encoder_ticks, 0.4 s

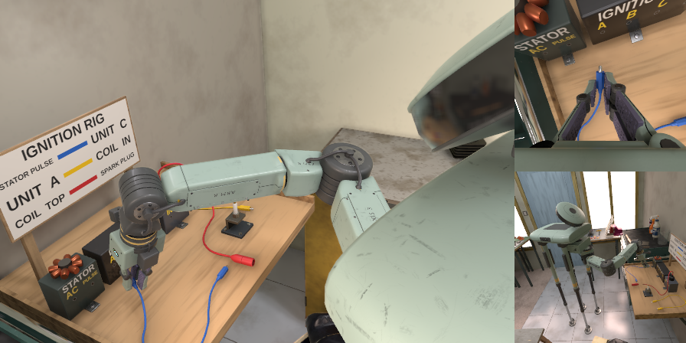R joints 39 100 -79 113 -95 84 70, 735 165 60, 36 11 -93, 9 -99 -8, 12. Torso joints 605. Camera 64 336 648, 70 -52 -49, -62 -78 -6
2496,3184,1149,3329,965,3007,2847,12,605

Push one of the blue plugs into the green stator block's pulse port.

2421,3190,1132,3252,1023,3034,2640,0,605
